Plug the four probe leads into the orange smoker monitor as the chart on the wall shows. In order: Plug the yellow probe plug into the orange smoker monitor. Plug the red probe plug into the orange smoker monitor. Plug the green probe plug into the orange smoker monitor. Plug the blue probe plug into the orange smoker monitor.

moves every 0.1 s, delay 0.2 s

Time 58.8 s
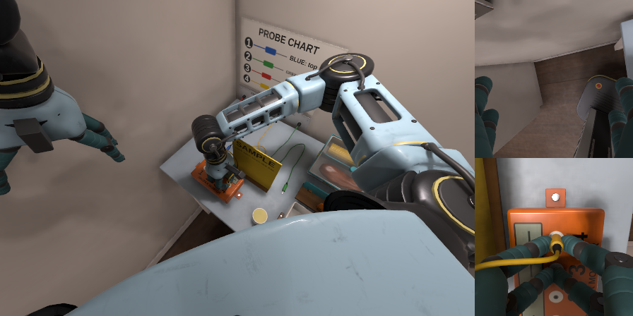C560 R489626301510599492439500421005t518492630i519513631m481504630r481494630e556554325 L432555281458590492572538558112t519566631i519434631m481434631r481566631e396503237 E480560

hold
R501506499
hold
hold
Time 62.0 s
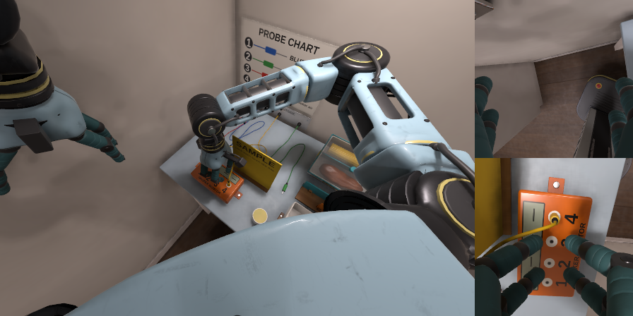C560 R485608304500600492453493412020t519482631i519518631m481517631r481483631e559547325 L432555281458590492572538558112t519566631i519434631m481434631r481566631e396503236 E480560

R485451512499480512500
R487457514500480512500
R489462516500480512500
R492467519500481512500
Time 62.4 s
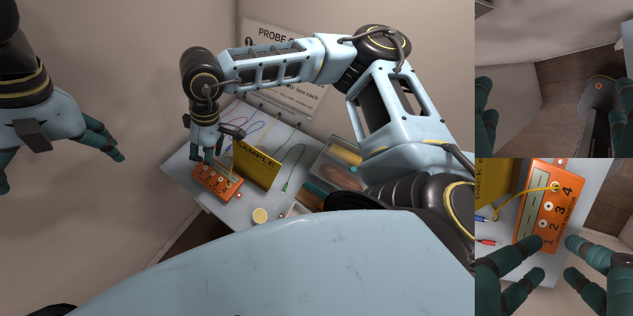C560 R479591308488599490476487404020t519482631i519518631m481517631r481483631e561541325 L432555281458590492572538558112t519566631i519434631m481434631r481566631e396503236 E480560

R494473521500481512500
R496479523500481512500
R498485524500480512500
R500491526499480512500
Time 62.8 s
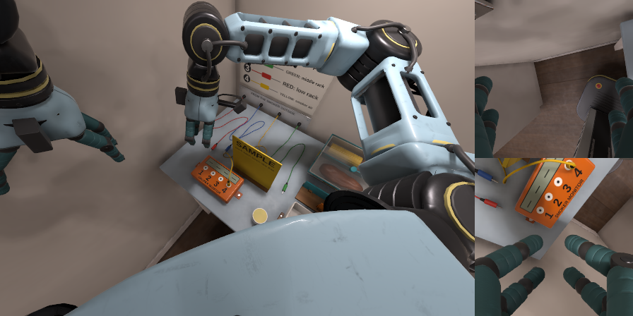C560 R476581315477596486501486401020t519482631i519518631m481517631r481483631e564541324 L432555281458590492572538558112t519566631i519434631m481434631r481566631e396503236 E480560

R502497527499480511500
R503505529498481511500
R503512529498481511500
R504521529498481512500
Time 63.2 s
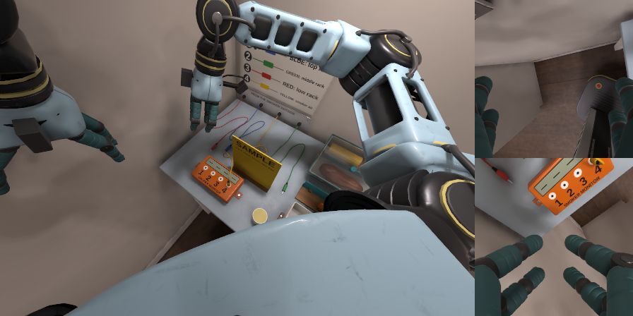C560 R476579325468592477527486405020t519482631i519518631m481517631r481483631e567545324 L432555281458590492572538558112t519566631i519434631m481434631r481566631e396503236 E480560

R505528528497481512500
R505536526497481512500
R504543524496481511500
R502551521496481511500
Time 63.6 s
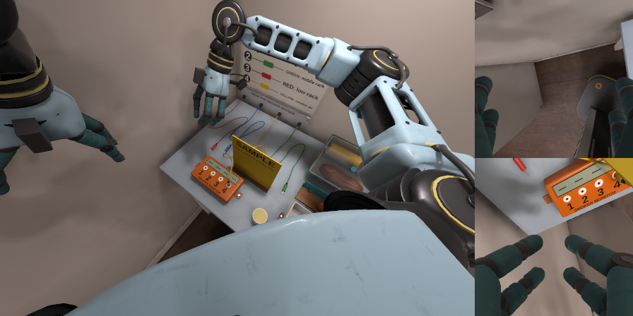C560 R477588335462586465550487414020t519482631i519518631m481517631r481483631e568553324 L432555281458590492572538558112t519566631i519434631m481434631r481566631e396503236 E480560

R500556517496481512500
R498560512496482512500
R496560507496482512500
R496554503497484511500
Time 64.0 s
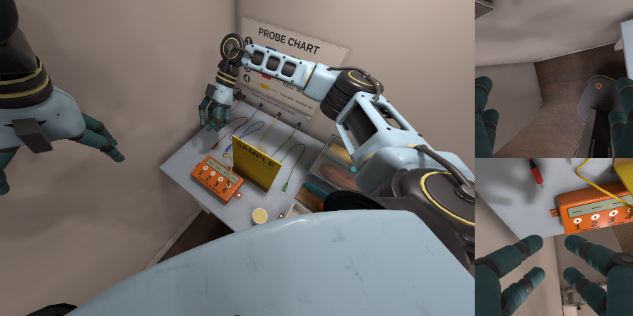C560 R478606341460578451570491429020t519482631i519518631m481517631r481483631e562564323 L432555281458590492572538558112t519566631i519434631m481434631r481566631e396503236 E480560

R497545500497486510500
R498532499499489508500
R499521498499491506500
R500511499
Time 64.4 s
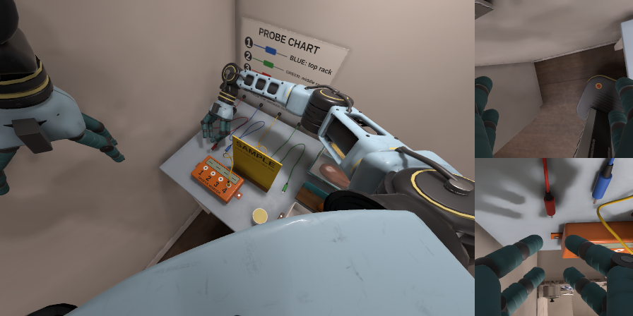C560 R477623342461570441582497443020t519482631i519518631m481517631r481483631e552572321 L432555281458590492572538558112t519566631i519434631m481434631r481566631e396503236 E480560

hold
hold
R501500499501500500500
hold
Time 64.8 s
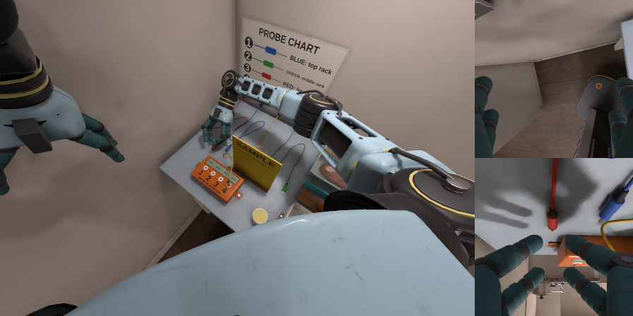C560 R477626342462569439585500447020t519482631i519518631m481517631r481483631e549573321 L432555281458590492572538558112t519566631i519434631m481434631r481566631e396503236 E480560

R500501498
R500507498
R501515498500501500500
R501517498
R501515498
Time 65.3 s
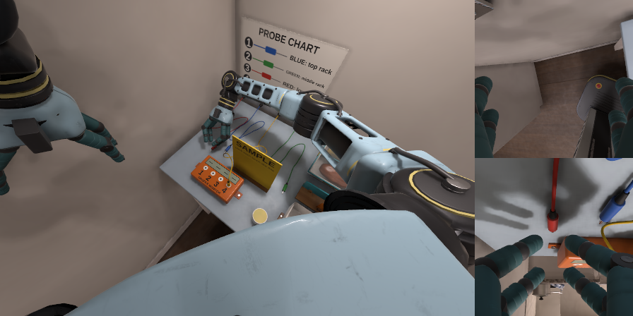C560 R476627342462569439585500447020t519482631i519518631m481517631r481483631e549574321 L432555281458590492572538558112t519566631i519434631m481434631r481566631e396503236 E480560

R501508498
hold
R501501499
hold
